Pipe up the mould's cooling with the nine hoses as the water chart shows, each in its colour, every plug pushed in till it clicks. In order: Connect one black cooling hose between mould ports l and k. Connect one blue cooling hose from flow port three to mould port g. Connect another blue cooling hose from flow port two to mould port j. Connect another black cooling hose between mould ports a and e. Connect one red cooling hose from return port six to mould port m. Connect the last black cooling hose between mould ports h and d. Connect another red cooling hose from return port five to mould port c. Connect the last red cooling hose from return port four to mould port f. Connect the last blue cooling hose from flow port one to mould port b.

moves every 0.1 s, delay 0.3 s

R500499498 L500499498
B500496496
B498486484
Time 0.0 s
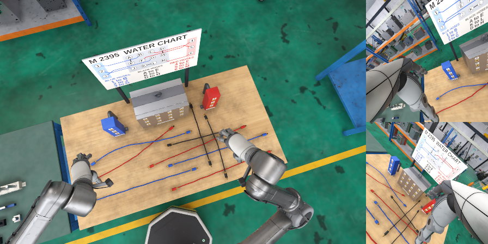C576 R547715275500600500444500583104t509490633i525612635m507613635r489613631e611726215 L412723255500600500556500417104t509510633i525388635m507387635r489387631e371681166

B496474469
B494464457
B493456449
B492453445
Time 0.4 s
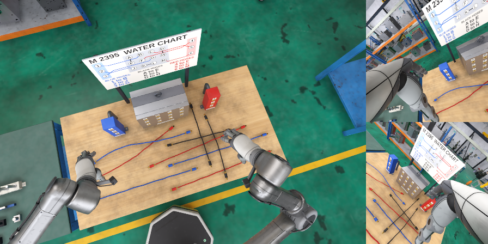C576 R554715274501600500447500585104t509490633i525612635m507613635r489613631e616726213 L419723259501600500553500415104t509510633i525388635m506387635r489387631e375681170

B492454445
B493459451
B495468462
B497479476
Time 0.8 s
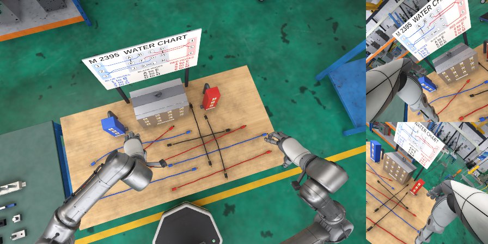C576 R601716271500600500461500592104t509490633i525612635m507613635r489613631e646726201 L465723277500600500539500408104t509510633i525388635m507387635r489387631e402681194

B499492490
hold
hold
hold
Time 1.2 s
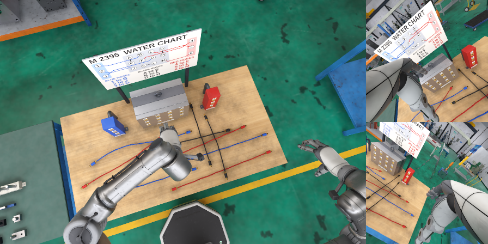C576 R627716264499600500470500596104t509490633i525612635m507613635r489613631e669725189 L492723284499600500530500404104t509510633i525388635m507387635r489387631e425681210

hold
hold
hold
hold
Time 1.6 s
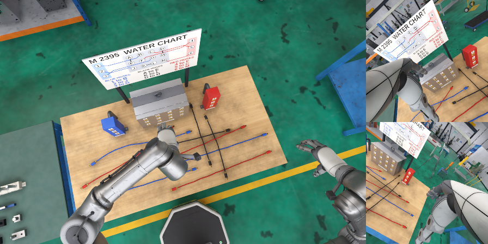C576 R624715264500600500470500596104t509490633i525612635m507613635r489613631e669726188 L490723284500600500530500405104t509510633i525388635m507387635r489387631e425681210

hold
hold
R500500498 L500500498
R501505498e500505500 L501504498e503506502
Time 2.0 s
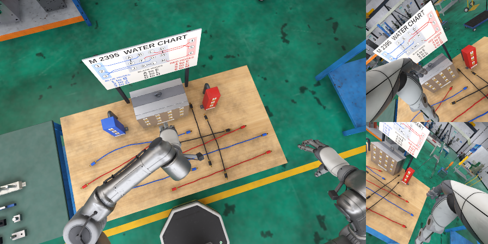C576 R626715264500600500470500596104t509490633i525612635m507613635r489613631e669726188 L491723284500600500530500405104t509510633i525388635m507387635r489387631e426681210

R501513498e500512501 L501512498e502515501
R499519499e500519501 L499520499e502522501
R498523499e500523500 L498525499e502525502
R498525499e500525499 L498526499e501525502
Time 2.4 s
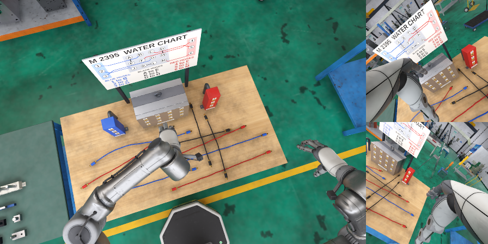C576 R626717264500600500470500596104t509490633i525612635m507613635r489613631e669727188 L491725284500600500530500405104t509510633i525388635m507387635r489387631e426682210

R499523498e500523500 L499522498e502523502
R500519497e500520501 L500519498e502522501
R500514497e500516502 L500514498e503520501
R499506498 L499507498e503512501
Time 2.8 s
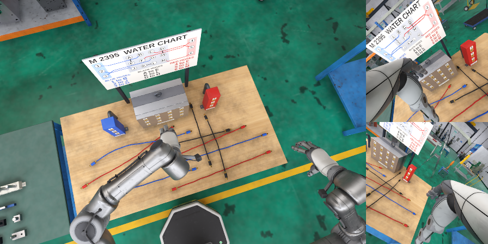C576 R625729264500600500470500596104t509490633i525612635m507613635r489613631e669737188 L490736284500600500530500405104t509510633i525388635m507387635r489387631e425692210

hold
hold
hold
hold
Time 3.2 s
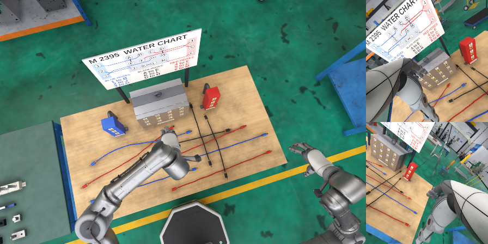C576 R626734264500600500470500596104t509490633i525612635m507613635r489613631e669744188 L491741284500600500530500405104t509510633i525388635m507387635r489387631e426699210

hold
Li499500500m500504500
Li497500500m499525496r499517501
Li494500500m499554477r499546491
Li493500500m500555459r500565460
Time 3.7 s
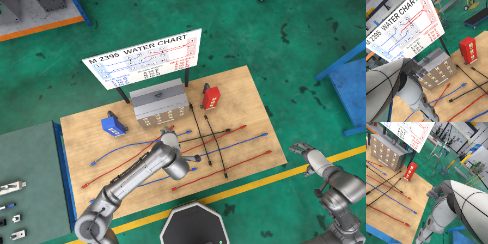C576 R625734264500600500470500596104t509490633i525612635m507613635r489613631e669744188 L491741284500600500530500405104t509510633i525388635m507388635r489387631e426699210

Lm501532455r501547443
Lm501511473r502519455
Lm501503490
Lm500502494r500500494
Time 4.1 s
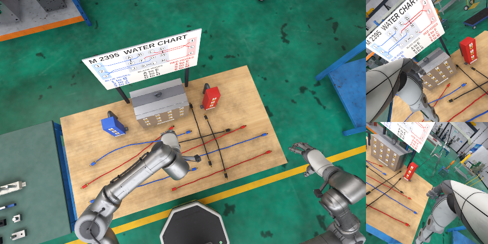C576 R625734264500600500470500596104t509490633i525612635m507613635r489613631e669744188 L491741284500600500530500405077t509510633i518388634m506447602r488450605e426699210

hold
Ri499500500m500496500 Lm500500497
Ri497500500m499475496r499483501
Ri494500500m499446477r499454491
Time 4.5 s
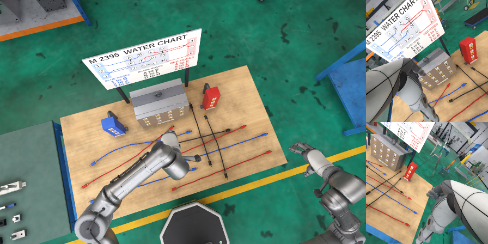C576 R625734264500600500470500596104t509490633i525612635m507613635r489613631e669744188 L491741284500600500530500405073t509510633i517389635m507453582r489457572e426699210

Ri493500499m500445458r500435460
Rm501467455r501453443
Rm501489474r502481455
Rm501497491
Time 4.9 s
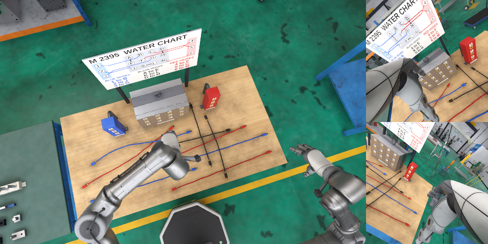C576 R625734264500600500470500596084t509490633i520612635m506568621r488576627e669744188 L491741284500600500530500405073t509510633i517389635m507453580r489457571e426699210

Rm500499494r500500494
hold
hold
hold
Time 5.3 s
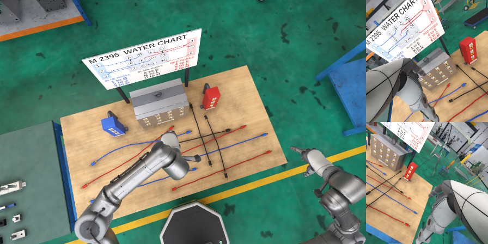C576 R625734264500600500470500596074t509490633i517612634m507547585r489543573e669744188 L491741284500600500530500405073t509510633i517389635m507453580r489457571e426699210

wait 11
L500499498
L501502496499500496500
L504506492498499491500e493504498
L507510488497497485500e488506496
L511512483495495478500e482510494
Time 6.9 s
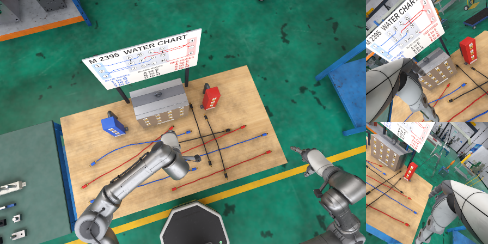C576 R625734264500600500470500596074t509490633i517612634m506547580r489543571e669744188 L491741284500600500530500405073t509510633i517389635m507453580r489457571e426699210

L515513477491493471500e477513492
L516511472488489466500e472514488
L516506468484485460500e467518484
L514499466479480455500e465521481
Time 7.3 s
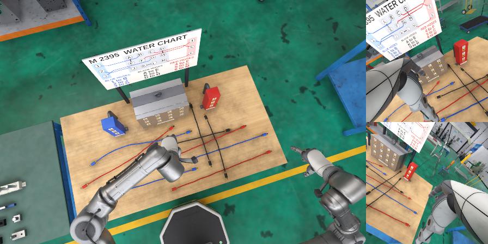C576 R625734264500600500470500596074t509490633i517612634m506547580r489543571e669744188 L496746279522597495532488406073t509510633i517389635m507453580r489457571e420702208

L510491468473475452500e463522477
L503483473468471450500e463521473
L492478481462466449500e463523469
L479478491457462449500e462524464
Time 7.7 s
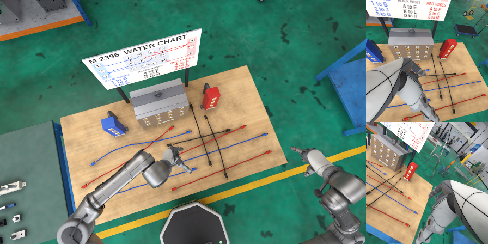C576 R625734264500600500470500596074t509490633i517612634m506547580r489543571e669744188 L505748266573567487534448422073t509510633i517389635m507453580r489457571e406708201

L465483502454459450500e465524462
L451493510451458451500e469522460
L440507514450457453500e472518458
L433522513450456456500
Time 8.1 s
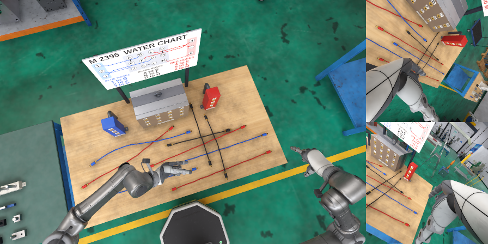C576 R625734264500600500470500595074t509490633i517612634m506547580r489543571e669744188 L504736259598497518502403477073t509510633i517389635m507453580r489457571e390716187

L430536507451457459500
L430547498454458463500
L435553489458460468500
L443553481463464473500e491504469
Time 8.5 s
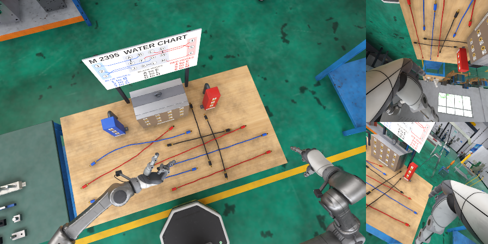C576 R625734264500600500470500596074t509490633i517612634m506547580r489543571e669744188 L478738268551482584434429525073t509510633i517389635m507453580r489457571e377722169

L452550476468468478500e493503473
L462543474473473483500e496501479
L472533476479479488500
R500499499 L482522482486485492500
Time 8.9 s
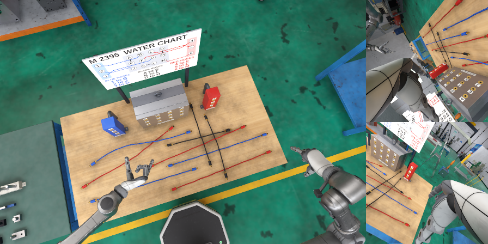C576 R625734264500600500470500596074t509490633i517612634m506547580r489543571e669744188 L448762265497532595401483502073t509510633i517389635m507453580r489457571e371725152

L490512490493492496500
L497504496497497499500
L499500498
hold
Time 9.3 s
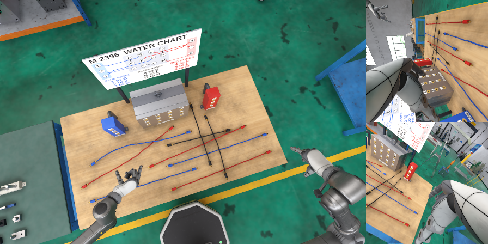C576 R625734264500600500470500595074t509490633i517612634m506547580r489543571e669744188 L434779255478562575404500473073t509510633i517389635m507453580r489457571e369725144

hold
hold
hold
L500499498
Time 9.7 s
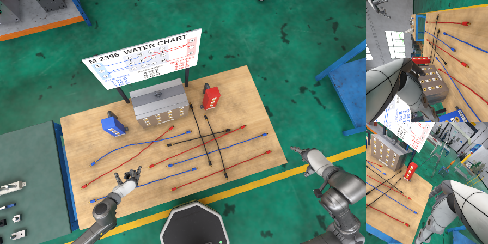C576 R625734264500600500470500596074t509490633i517612634m506547580r489543571e669744188 L433780254477565573405500470073t509510633i517389635m507453580r489457571e369724143

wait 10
R499499499
R498501502
R497503506501500499500e499501504
R495505510e497503509 L500499499
R493508515502500499500e496500510
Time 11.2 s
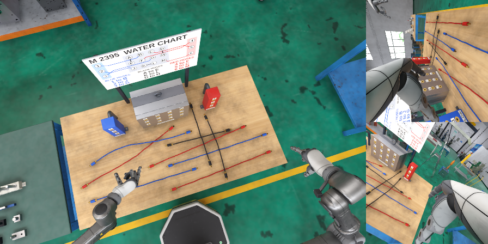C576 R625734264500600500470500596074t509490633i517612634m506547580r489543571e669744188 L433780254477564573405500470073t509510633i517389635m507453580r489457571e369724143

R491510519503500498500e496500510
R488513521503500497500e495502513
R486515524504499496500e494504515
R484517527505498495500e492503518
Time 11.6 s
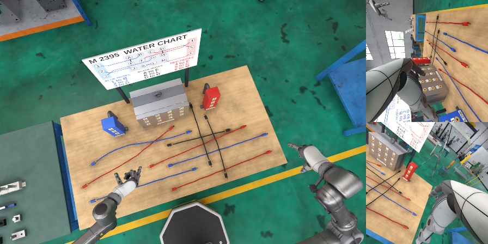C576 R623736269501600501470499596074t509490633i517612634m506547580r489543571e668745191 L433780254477565573405500470073t509510633i517389635m507453580r489457571e369724143

R481519529505498495500e492503518
R479520530506497494500e491502519
R477520530507496493500e490502520
R474520529508495492500
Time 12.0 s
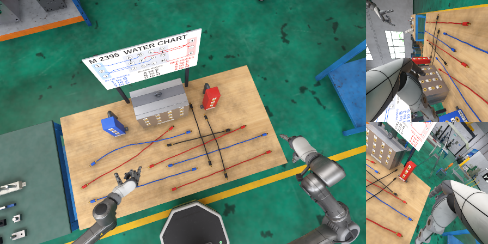C576 R618743280508600505469497595074t509490633i517612634m506547580r489543571e666745197 L433780254477564573405500470073t509510633i517389635m507453580r489457571e369724143

R472521528508494491500e488501522
R471521526509493491500e488499521
R470521524509491490500e488499520
R469520521509490490500e488498519
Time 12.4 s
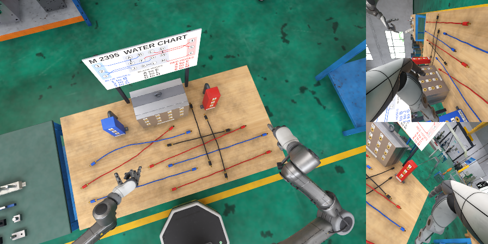C576 R609752295518597514463494593074t509490633i517612634m506547580r489543571e662745206 L433780254477564573405500470073t509510633i517389635m507453580r489457571e369724143

R469519518509489490500e488497518
R469519515509488489500e490495515
R470519512509488489500e489493516
R472518509508488489500e490492514
